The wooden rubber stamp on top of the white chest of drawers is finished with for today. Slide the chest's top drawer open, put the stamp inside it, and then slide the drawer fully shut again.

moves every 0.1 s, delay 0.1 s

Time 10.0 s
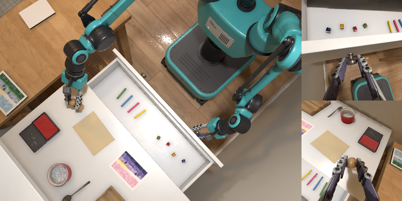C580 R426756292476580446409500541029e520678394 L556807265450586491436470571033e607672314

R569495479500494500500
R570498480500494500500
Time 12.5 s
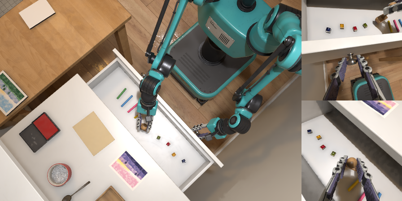C580 R492799272488581442402500521029e537683375 L556807265450586491436470571033e607672314

R500509502
R500508501
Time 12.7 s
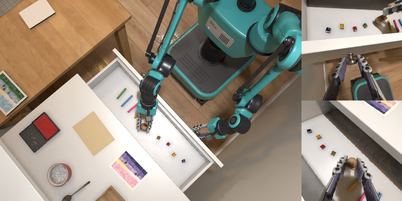C580 R492801272488581442402500521029e537684375 L556807265450586491436470571033e607672314

R500505501
R500503501500499500527
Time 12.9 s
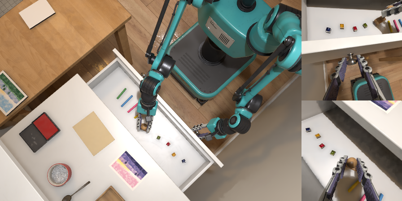C580 R492803272488581442402500521029e536685374 L556807265450586491436470571033e607672314

hold
hold
